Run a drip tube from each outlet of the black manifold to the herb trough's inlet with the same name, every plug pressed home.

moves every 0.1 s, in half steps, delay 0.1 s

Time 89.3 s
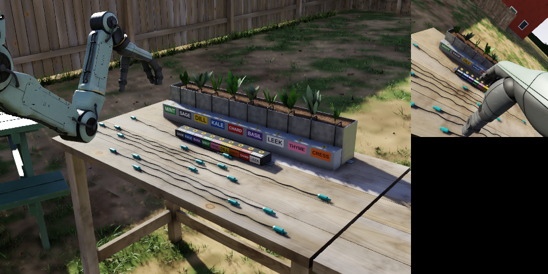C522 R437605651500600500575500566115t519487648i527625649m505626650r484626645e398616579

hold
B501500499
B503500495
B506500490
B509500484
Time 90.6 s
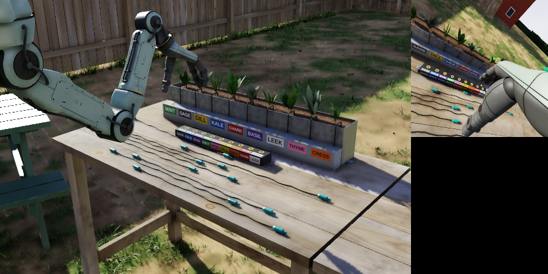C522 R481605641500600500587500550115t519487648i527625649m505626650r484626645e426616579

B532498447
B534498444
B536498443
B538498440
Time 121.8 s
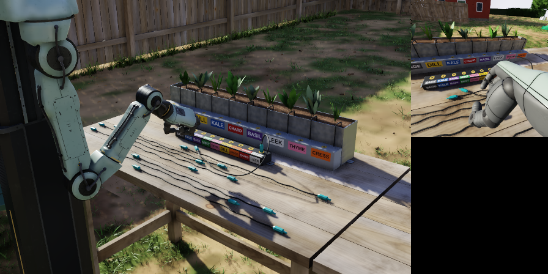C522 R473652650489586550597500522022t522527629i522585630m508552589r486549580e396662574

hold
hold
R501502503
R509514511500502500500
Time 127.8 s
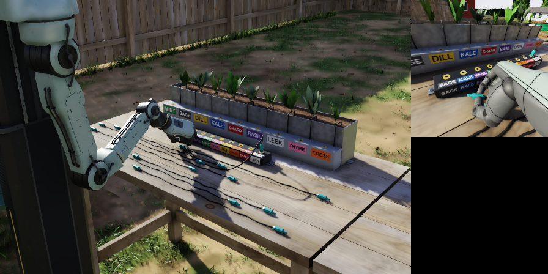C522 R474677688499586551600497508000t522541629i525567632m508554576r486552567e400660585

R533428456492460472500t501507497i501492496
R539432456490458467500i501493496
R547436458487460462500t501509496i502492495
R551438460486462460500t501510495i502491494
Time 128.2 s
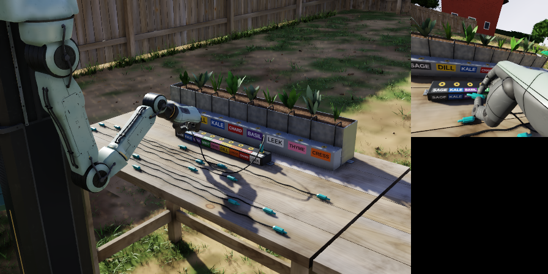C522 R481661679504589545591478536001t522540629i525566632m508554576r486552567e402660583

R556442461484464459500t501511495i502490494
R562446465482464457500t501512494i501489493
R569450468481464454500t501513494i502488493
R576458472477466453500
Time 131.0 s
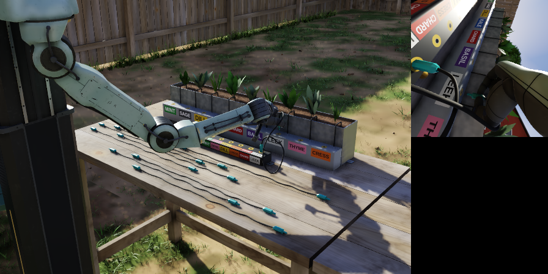C522 R569653668577549541456494590001t522540629i525566632m508554576r486552567e460631592

hold
hold
R499510497503500503500
R497518495504500508500
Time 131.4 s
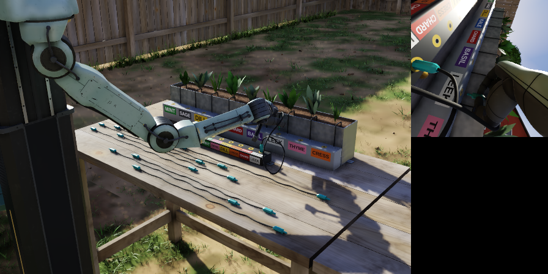C522 R569653668577550541456493590001t522540629i525566632m508554576r486552567e460631592

R497518495
R499512497
R500512500
R500510500
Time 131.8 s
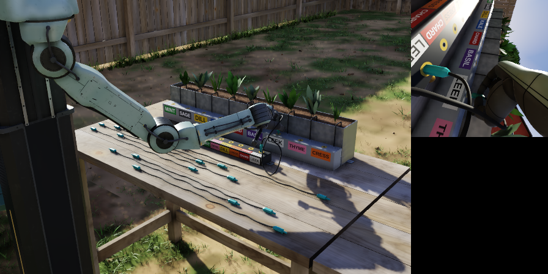C522 R569657667575551541457491590001t522540629i525566632m508554576r486552567e460631592

hold
hold
R500504500t501509496i502491495
Rt501510496i502490495
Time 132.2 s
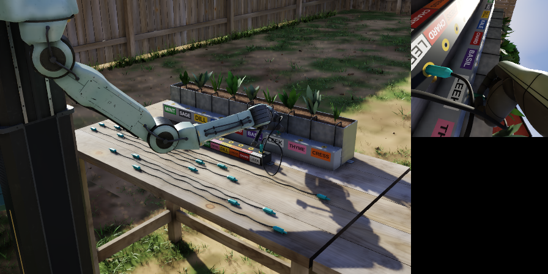C522 R569658667575551542457491590001t522540629i525566632m508554576r486552567e460631592

Rt501513494i502487493m500500501
Rt502520489i503481487m500500502r500500501
R500506500t504527484i506474481m500500501
R500514500497500501500i506474480
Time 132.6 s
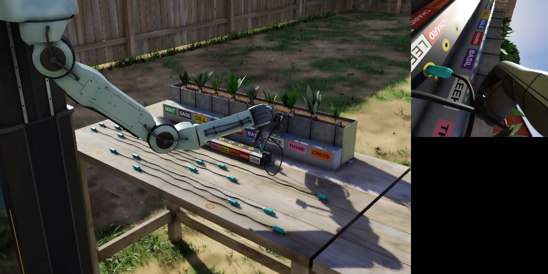C522 R569658667575551541457491590000t522541629i525567632m508554577r486552568e460631592

R499524502495500503500t504527484m500500499
R499534502r500500499
R500538500
R498546499
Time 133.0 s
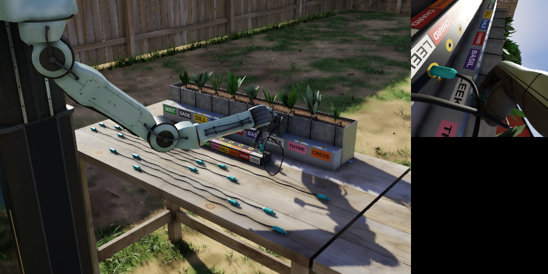C522 R569660667575552541457492590000t519542629i524567632m508554576r486552568e460630592

R500550500
R500542500
hold
hold
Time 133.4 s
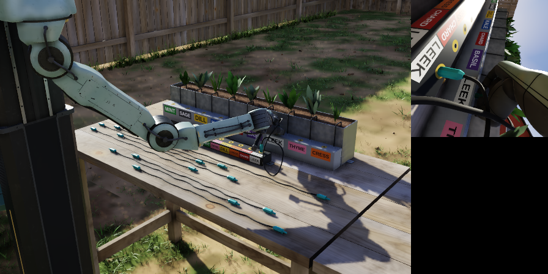C522 R569662667576551541457492590000t517542628i524567633m508554576r486552567e461630592

R499518502t504514494i503485491
R499500502t501500500i500499500
R498498499499498502500t499499500i499500500
R498498499t500499500i499501500
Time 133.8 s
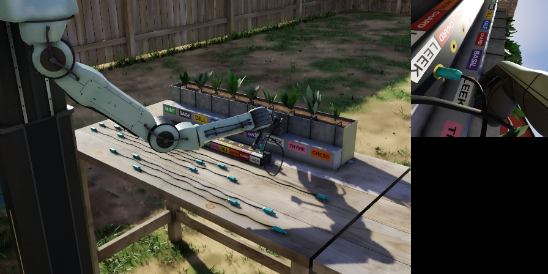C522 R569662667574553541457492590000t517542628i525567633m508554576r486552567e460631592

R496496499t500499500i499501500
R492496498t500499500i499502500
R482494490t500495500i499505499m500500501r500500501
R472488483t502492500i499510498m500499506r500498505
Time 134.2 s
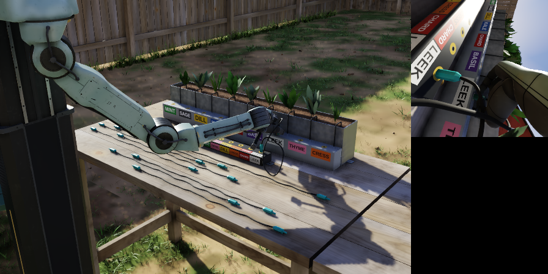C522 R567661667574553541456492590002t517540628i524570633m508554576r486552567e459632591

R459472476499502502500t504490501i499511498m500500507r500497508
R450456471501504504500t504489501i499511499m500500507r500497508
R460448468501516515500t502487502i499510499m500500507r500499506
R474448469502526526500t500489503i499508499m500499506r500500504
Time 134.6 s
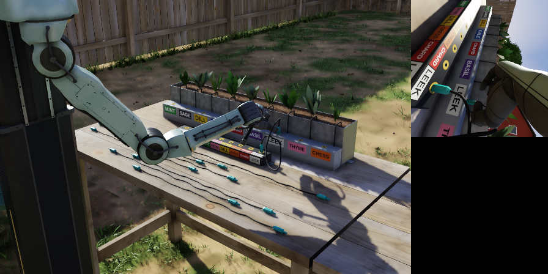C522 R558654661574555539460491591021t521528629i523583631m508553584r486548576e452639588

R488454473504534533500t500495502
R499468477505540537500t501501499r500500502
R503476478506544540500t501503497
R503480478508546540500
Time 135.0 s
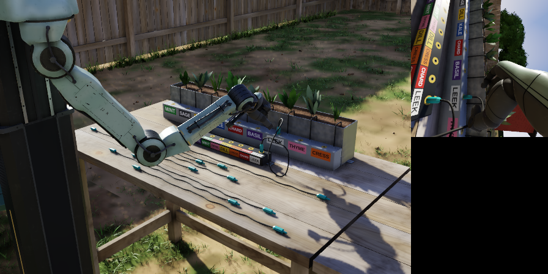C522 R556646654566573521490481598030t521522630i522589630m508552589r486548579e449641588

R499484477509548538500t500501499
R497484476511550539500
R497486476513554538500
R498490474514558536500
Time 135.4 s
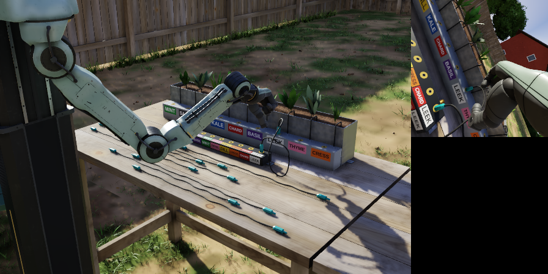C522 R555643648545589506533477591028t522523629i522589630m508552589r486548580e451639590

R497494472512558533500
R497496472516562530500
R495500469516566528500
R495502465517570526500
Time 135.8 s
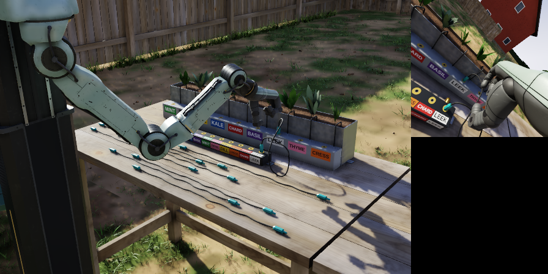C522 R553642641523597501576481563028t522523629i522589630m508552589r486548580e452638593

R496506461518574523500
R495510456519576519500
R494514452519578514500
R493516449520582511500
